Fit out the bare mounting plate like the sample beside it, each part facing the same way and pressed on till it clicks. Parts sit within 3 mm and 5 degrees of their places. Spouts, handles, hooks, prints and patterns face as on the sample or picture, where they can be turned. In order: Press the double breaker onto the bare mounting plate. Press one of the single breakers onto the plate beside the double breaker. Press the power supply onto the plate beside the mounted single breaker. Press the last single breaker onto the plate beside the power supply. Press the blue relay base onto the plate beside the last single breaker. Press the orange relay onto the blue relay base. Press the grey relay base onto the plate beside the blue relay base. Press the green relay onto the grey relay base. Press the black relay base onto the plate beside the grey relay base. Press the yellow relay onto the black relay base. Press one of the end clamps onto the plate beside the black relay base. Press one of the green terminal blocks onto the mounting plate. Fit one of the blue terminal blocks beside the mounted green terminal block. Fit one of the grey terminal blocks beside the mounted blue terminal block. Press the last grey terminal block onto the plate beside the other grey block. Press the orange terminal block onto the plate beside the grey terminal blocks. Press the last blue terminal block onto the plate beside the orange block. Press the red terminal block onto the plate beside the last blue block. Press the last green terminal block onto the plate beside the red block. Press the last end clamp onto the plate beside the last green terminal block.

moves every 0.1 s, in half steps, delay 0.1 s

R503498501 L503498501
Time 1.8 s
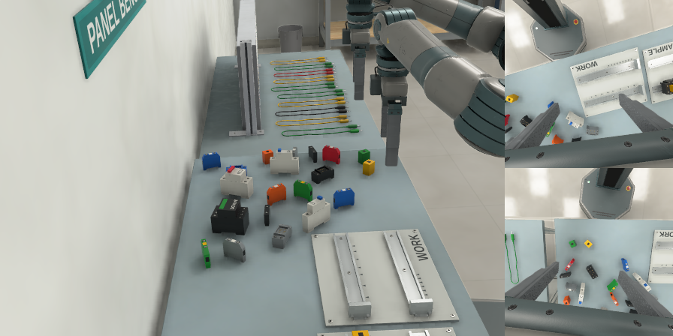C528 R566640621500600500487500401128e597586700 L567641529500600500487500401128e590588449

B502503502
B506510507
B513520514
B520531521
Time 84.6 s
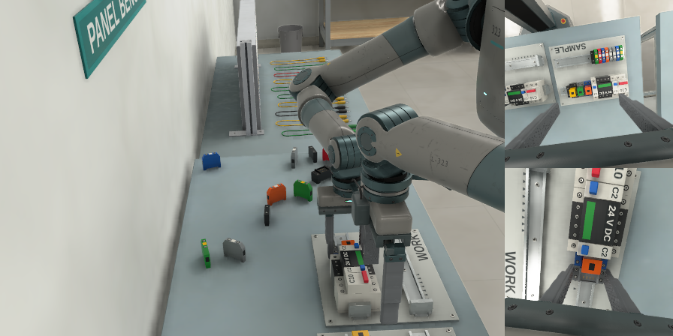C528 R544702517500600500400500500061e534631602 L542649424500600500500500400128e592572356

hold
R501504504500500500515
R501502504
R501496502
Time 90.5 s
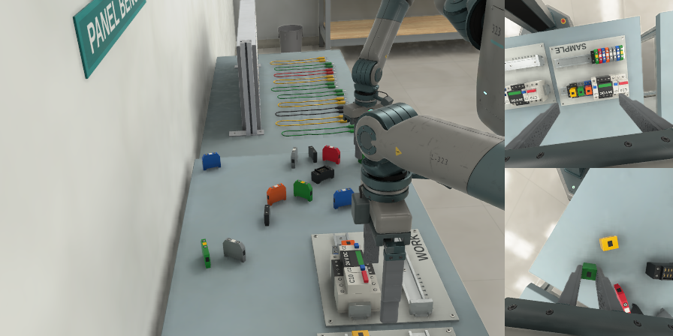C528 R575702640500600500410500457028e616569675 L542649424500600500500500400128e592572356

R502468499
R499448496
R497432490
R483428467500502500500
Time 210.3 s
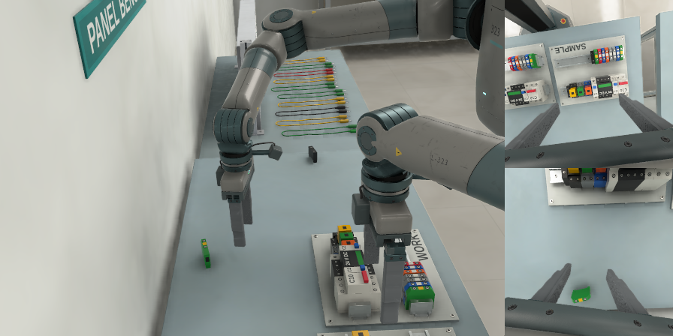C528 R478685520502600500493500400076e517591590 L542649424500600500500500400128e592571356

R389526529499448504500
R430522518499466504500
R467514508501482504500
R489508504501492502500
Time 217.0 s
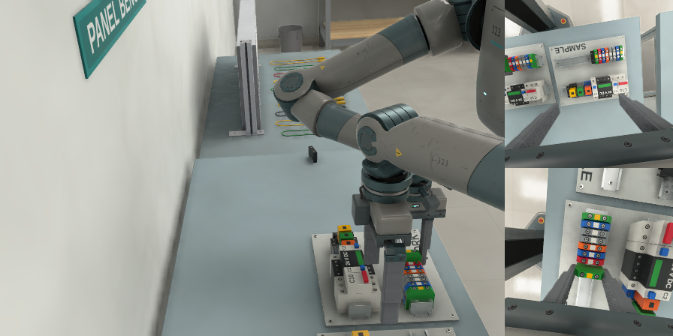C528 R574698501500600500400500500054e523621567 L542649424500600500500500400128e592572356

R502520493
R501522497
R503524501
R501532504
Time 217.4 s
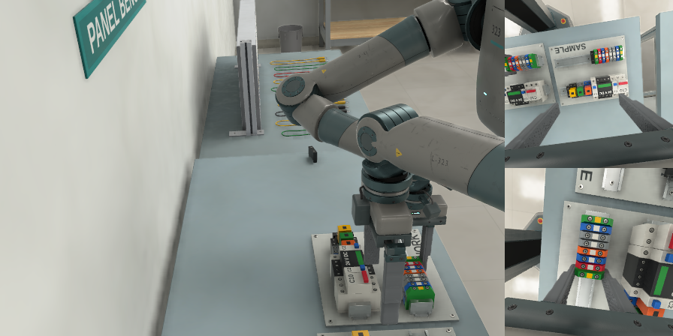C528 R575701499500600500400500500054e524622566 L542649424500600500500500400128e592572356

R501538504500500500500
R501540504
R501538504
R501524504
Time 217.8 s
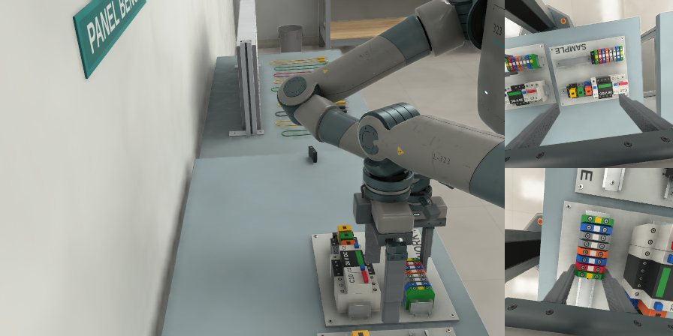C528 R575701499500600499400500500054e524623567 L543648424500600500500500400128e592571356

R501510504e499498496
R501508504e497496497
R501506504e499496496
hold
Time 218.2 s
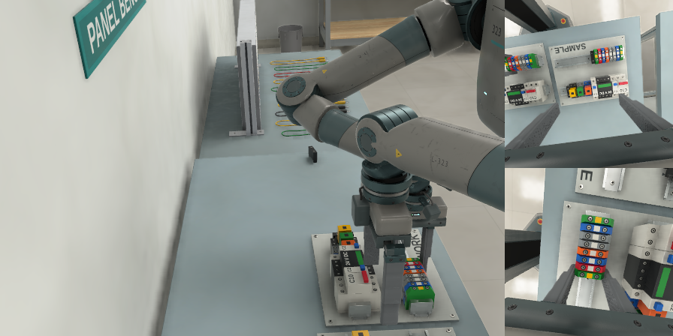C528 R575701499500600499400500500054e524623566 L542649424500600500500500400128e592572356

hold
hold
hold
R501504504502500499521
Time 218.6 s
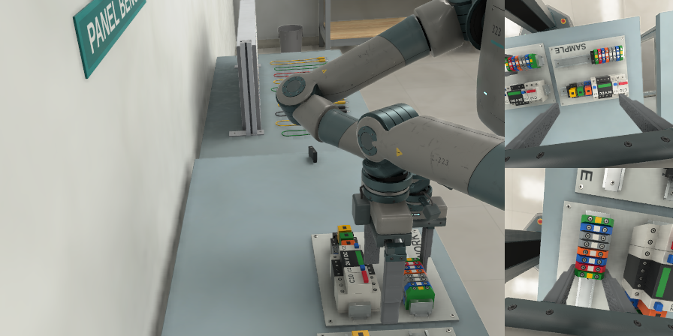C528 R575701499500600499400500500054e524622566 L542649424500600500500500400128e592571356

R501502504
R501496502
R501490502
R503474503
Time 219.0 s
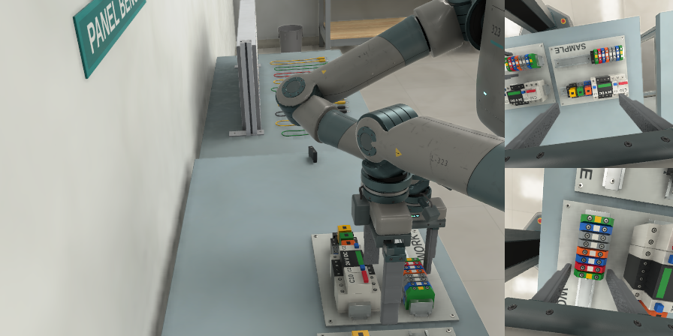C528 R574702499500600500400500500075e524622566 L542649424500600500500500400128e592571356

R503456503
R503432501
R499416504
R492408513500502500500
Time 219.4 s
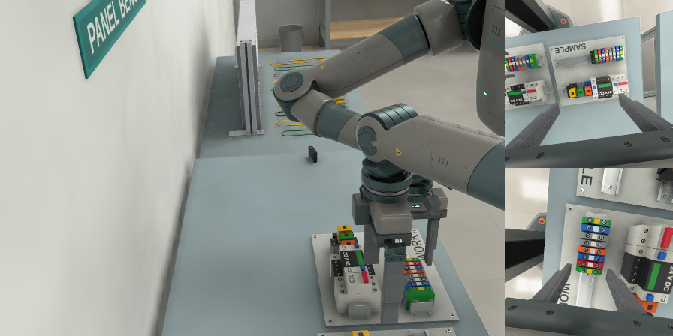C528 R574693500500600500400500500075e522618565 L542649424500600500500500400128e592571356

R481410531500508500500
R455424569500516500500e478432589
R431440608500526500500e488432648
R410464642500534500500e509438701
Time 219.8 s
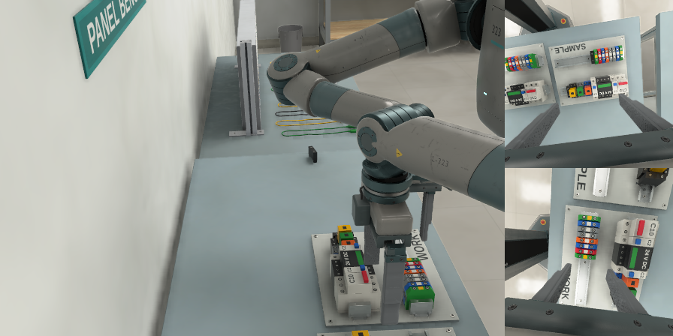C528 R569680508500600500400500507075e518607576 L542649424500600500500500400128e592572356

R403482658500540500500e533446731
R406498668500542500500e560454737
R413508670502544499500e581458730
R420514670502544499500e601462713
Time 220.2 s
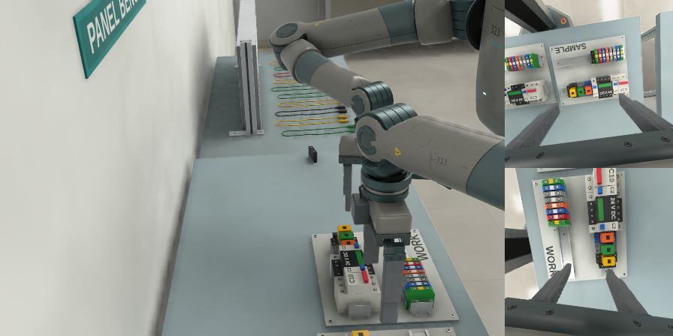C528 R553678533500600499404500529075e526599613 L542649424500600500500500400128e592572356

R426518670503544501500e615464697
R433520672501544502500e627464678
R439520672501542502500e634466657
R447520672501542502500e636466638
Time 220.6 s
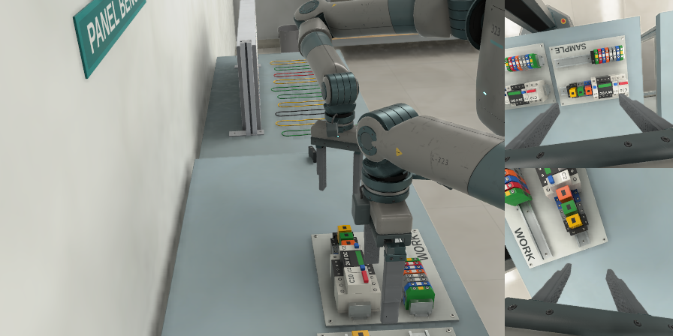C528 R542681561500600500414501552075e546594643 L542649424500600500500500400128e592572356

R456520671501542502500e635468617
R464522671503544501500e631466601
R472522670502544499500
R480522670502544499500
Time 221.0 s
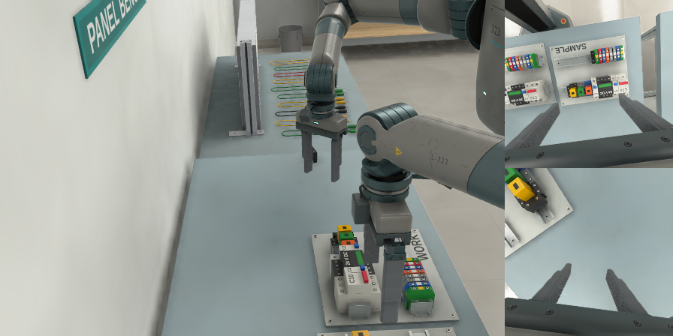C528 R535685588500600500429500570075e568588661 L542648424500600500500500400128e592571356

R486520668501542502500
R495520669501542502500
R501520670501542502500
R509520669503544501500
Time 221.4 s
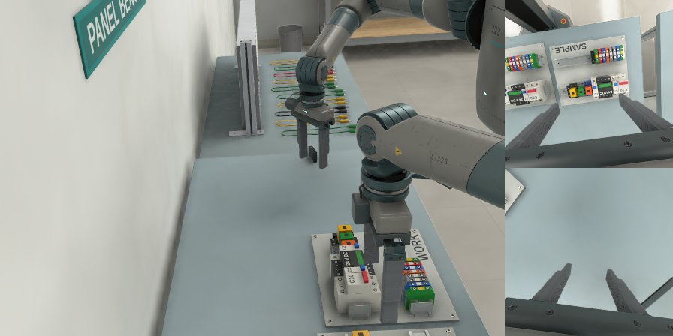C528 R534689615500600499448501585075e587584670 L542648424500600500500500400128e592572356

R515520667503544501500
R521518659503542501500
R525518645500536500500
R522516610500528500500
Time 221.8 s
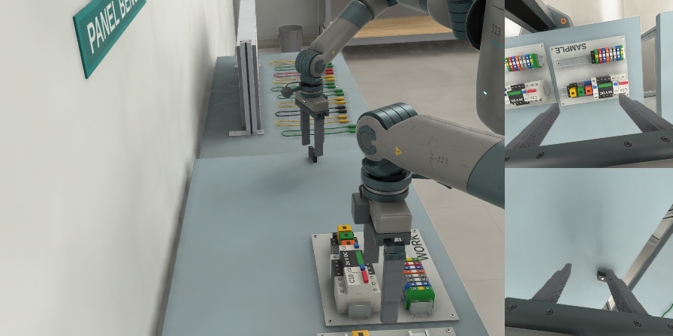C528 R536692641500600500469500595075e601580674 L542648424500600500500500400128e592572356

R517514572500518500500
R509508535
R505504515503504501500
R503500503
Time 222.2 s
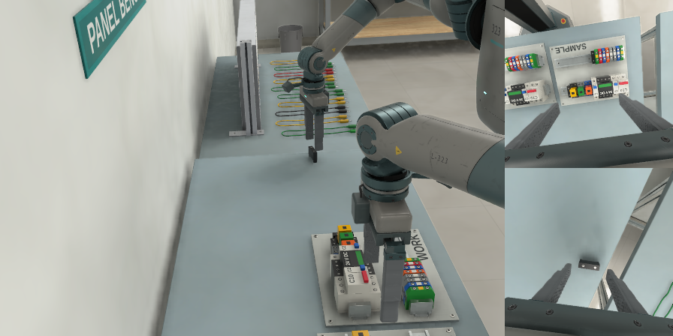C528 R538694651500600499477501597075e604578675 L542648424500600500500500400128e592572356

hold
hold
hold
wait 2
R503498495
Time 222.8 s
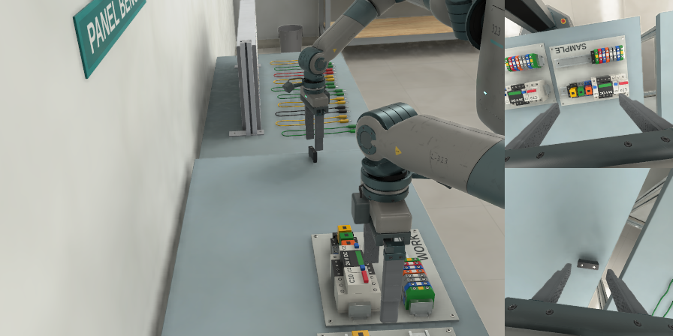C528 R538695651500600500477500597075e604578675 L542649424500600500500500400128e592572356

hold
R503496495
hold
hold
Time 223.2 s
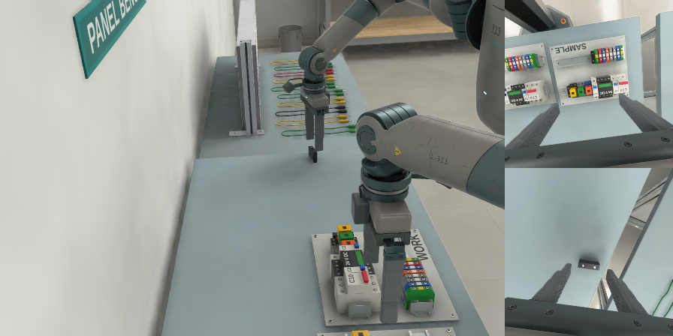C528 R538694650500600500477500597075e604578675 L542649424500600500500500400128e592572356

hold
R503512497
R503526497
R504540499
R502544499
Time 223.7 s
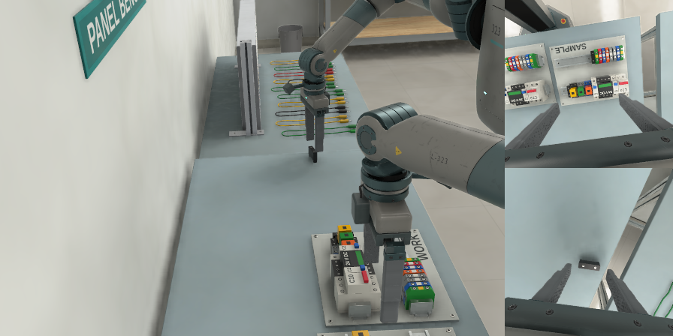C528 R538697650500600500477500597075e602579674 L542648424500600500500500400128e592572356

R504540499
R504532499
hold
hold
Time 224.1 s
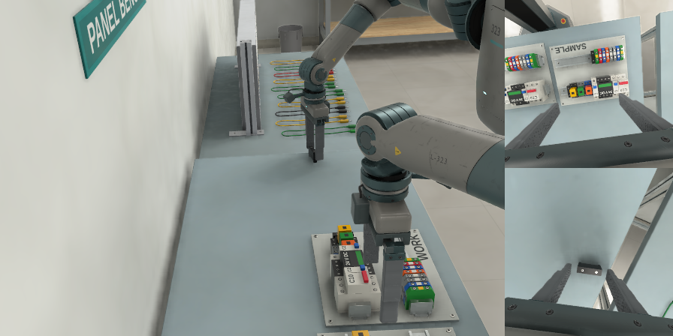C528 R539703650500600500477500597075e600581674 L542649424500600500500500400128e592572356

hold
hold
R501498497500500500460
R501498497500500500460
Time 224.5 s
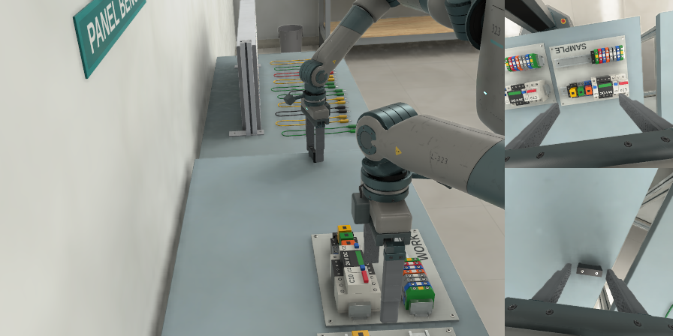C528 R539704650500600500477500597070e599581674 L542648424500600500500500400128e592572356

R502498499500500500460
R502498499500500500490
R502494499500500500490
R501480497500500500490
R499460490
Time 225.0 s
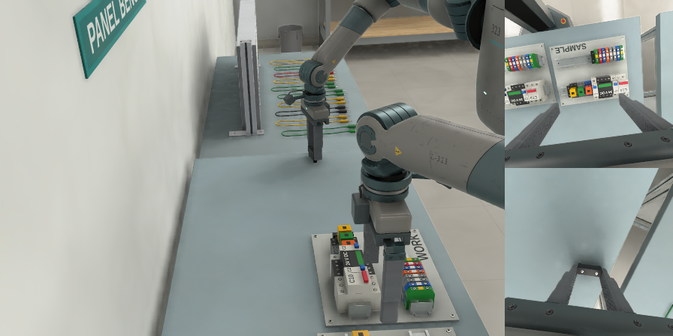C528 R539704650500600500477500597048e599581674 L542649424500600500500500400128e592572356

R494442466500492500500
R488434435500484500500
R481434395500472500500
R479440362500464500500
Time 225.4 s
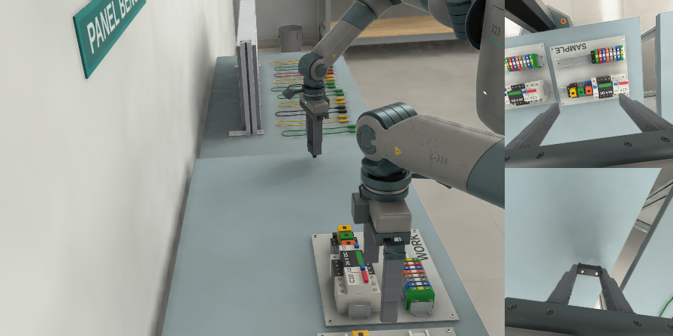C528 R537696644500600500472500596048e600580674 L542648424500600500500500400128e592572356

R481450340500458500500
R487460332500456500500e410524474
R494466330500456500500e397524467
R501470332500456500500
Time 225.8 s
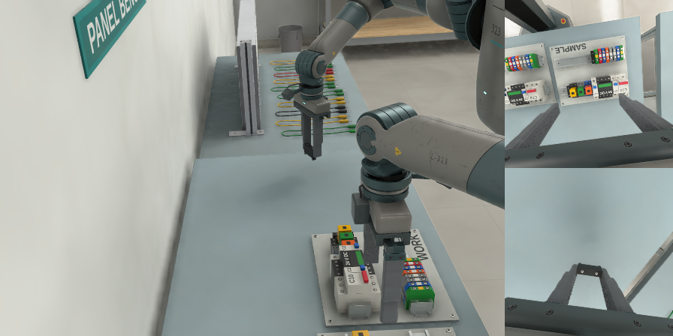C528 R534688620500600500451500587048e588583671 L542649424500600500500500400128e592571356

R512472331500456500500
R520474330497456499500
R528476330497456499500
R535478332497454499500e365526411
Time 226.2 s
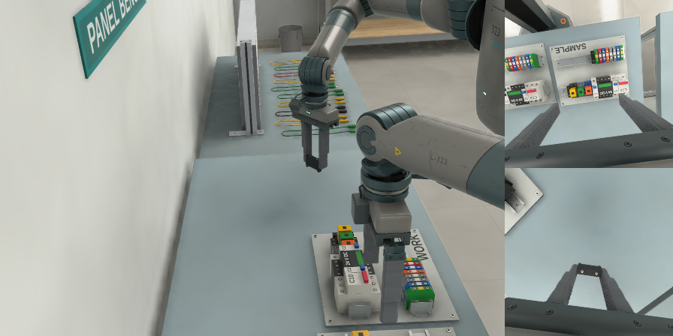C528 R535684593500600500432500573048e569588662 L542649424500600500500500400128e592572356

R543478331500454500500
R551478331500454500500
R560478330500456500500
R568480332497456499500e366536341
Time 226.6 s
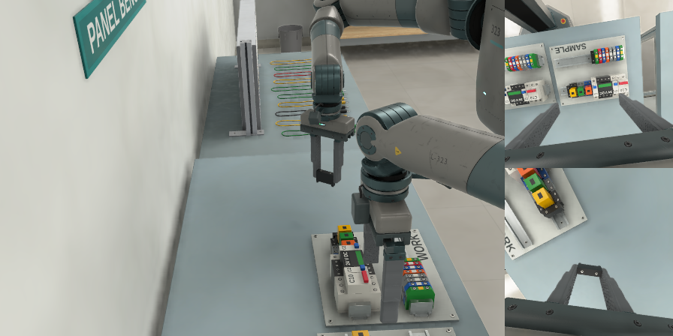C528 R541681565500600501415499553048e546593644 L542649424500600500500500400128e592572356

R577484331497456499500e372536320
R584488333498456501500e383540302
R594498332500456500500e397550281
R601512334500456500500e420560267
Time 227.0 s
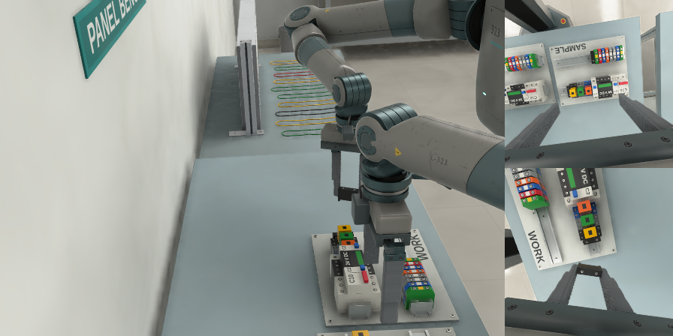C528 R553678538500600500405500531048e526600613 L542649424500600500500500400128e592572356

R604532337499456498500e449570265
R604550350497460499500e479578282
R586564381497468499500
R565570419498478501500
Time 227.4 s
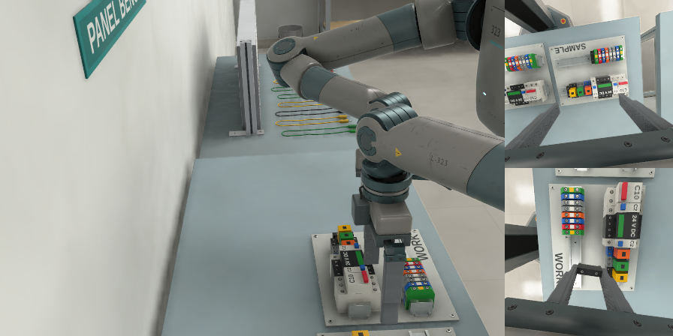C528 R568684512500600501400500508048e520611577 L542649424500600500500500400128e592572356

R537570457498488501500
R518564484
R506544498
R503524501
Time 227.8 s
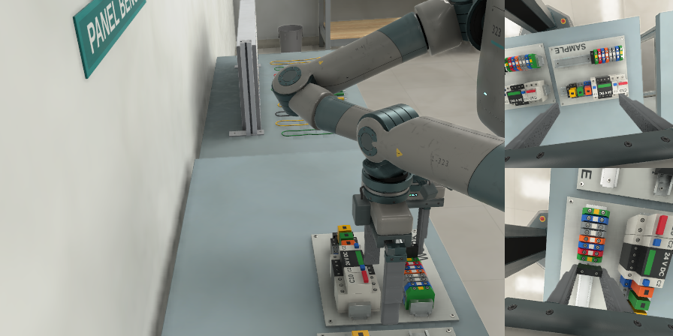C528 R574695504500600501400500501048e523620570 L542649424500600500500500400128e592571356

hold
hold
hold
hold
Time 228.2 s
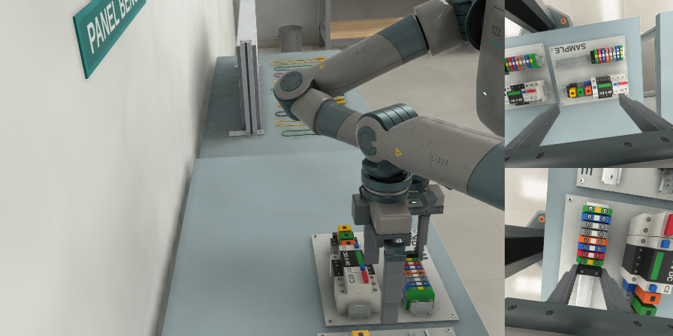C528 R574697504500600500400500501048e523621571 L542649424500600500500500400128e592572356

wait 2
R502498506
hold
R502500506
hold
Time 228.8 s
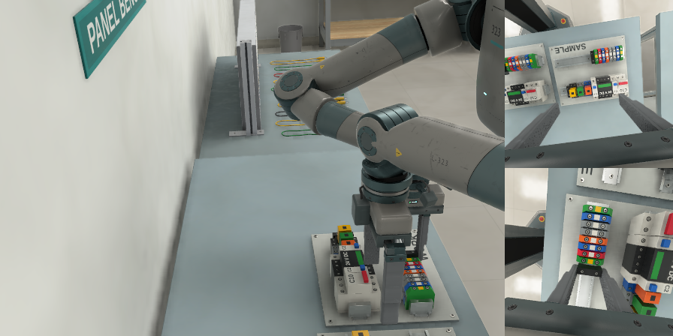C528 R574697505500600500400500501048e523621571 L542649424500600500500500400128e592572356

R501500504
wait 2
R503506497500498500500
R503512491
R503518491
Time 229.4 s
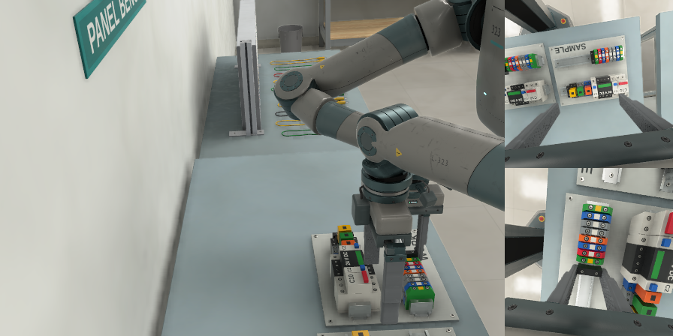C528 R574697505500600500400500500048e523621571 L542649424500600500500500400128e592572356

R502520493
R501522497
R503526501
R501532502498500501500
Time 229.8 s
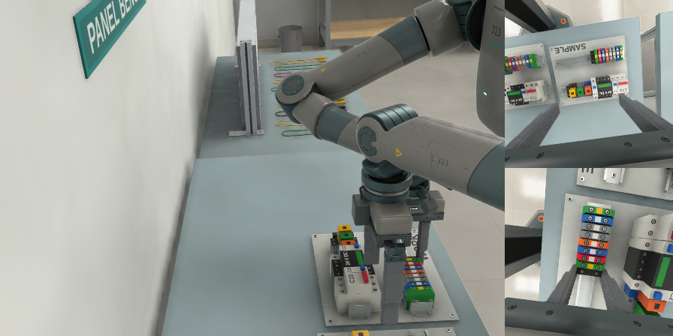C528 R575701503500600500400500500048e524624570 L542649424500600500500500400128e592572356

R501538504
R501538504
R501536504e505512503
R501522504
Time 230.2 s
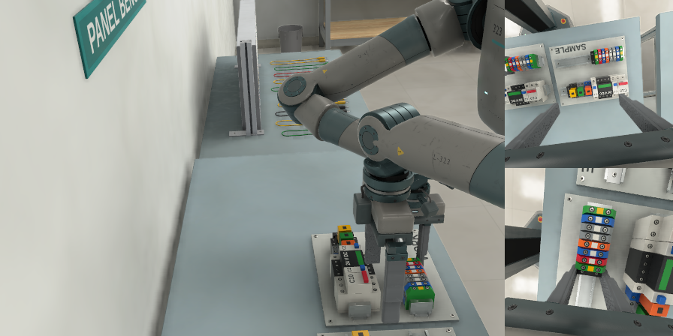C528 R575702503500600499400500500048e525624571 L543648424500600500500500400128e592571356

R501508504
R501504504
hold
hold
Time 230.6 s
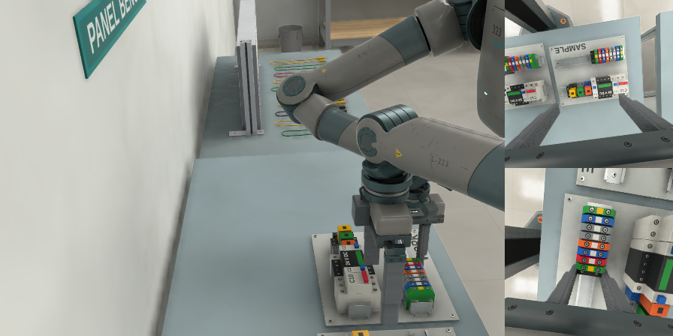C528 R575702503500600499400500500048e524623570 L542649424500600500500500400128e592572356

hold
hold
hold
R501502504502500499540
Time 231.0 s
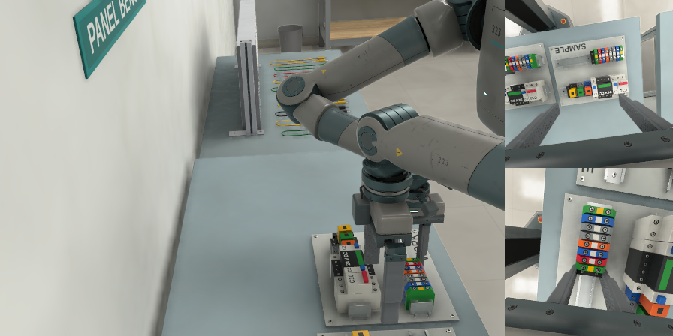C528 R575702503500600499400500500048e524623570 L542649424500600500500500400128e592572356

R501500504
R501496504
R501488504
R501466504
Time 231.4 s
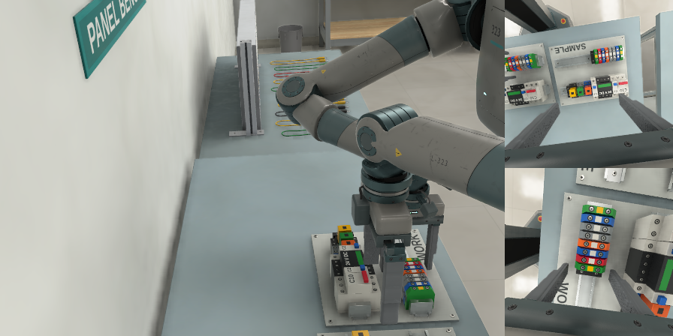C528 R574702503500600500400500500088e524623570 L542649424500600500500500400128e592572356

R501440502
R498410501
R494390502
R471376507e466406506
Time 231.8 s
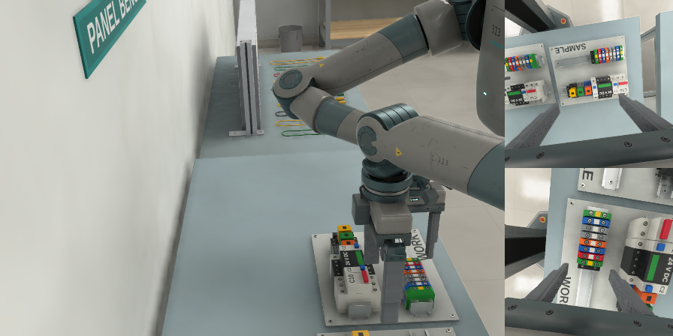C528 R574690503500600500400500500088e521617569 L542649424500600500500500400128e592571356

R447370511e465390528
R423370514e467376548
R419372515e474380558
R437382514e482394548
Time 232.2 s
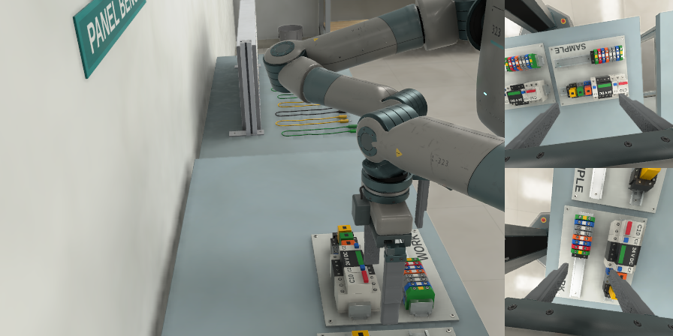C528 R564669505500600500400500500088e516598574 L542649424500600500500500400128e592571356

R463396510e488414529
R487428504e493444511
R496460501e497472503
Re499492503
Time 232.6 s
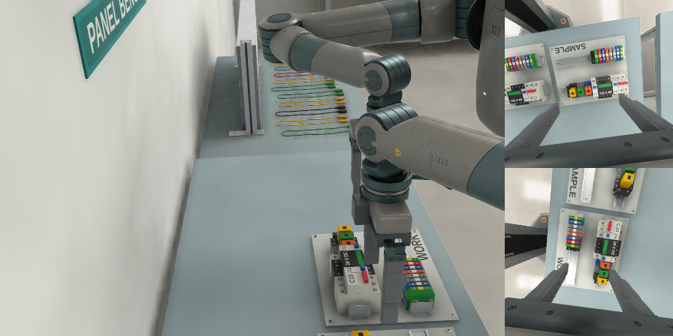C528 R559656505500600500400500500088e515587577 L542649424500600500500500400128e592572356

hold
hold
hold
hold
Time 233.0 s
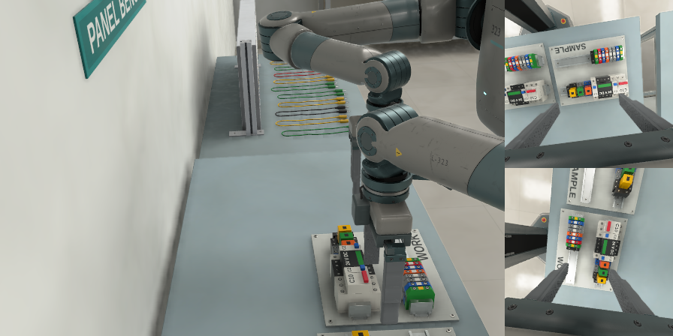C528 R559655505500600500400500500088e515587577 L542649424500600500500500400128e592571356

hold
hold
hold
hold
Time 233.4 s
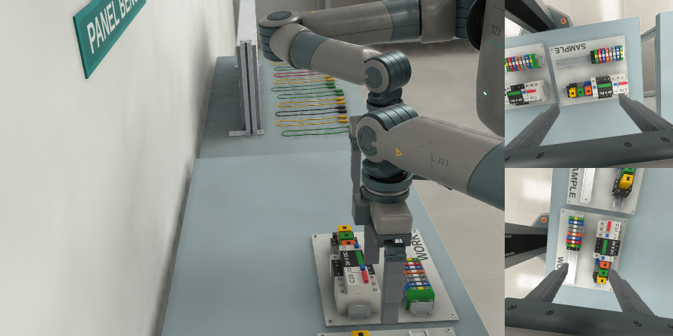C528 R559656505500600500400500500088e515587577 L542649424500600500500500400128e592571356

hold
hold
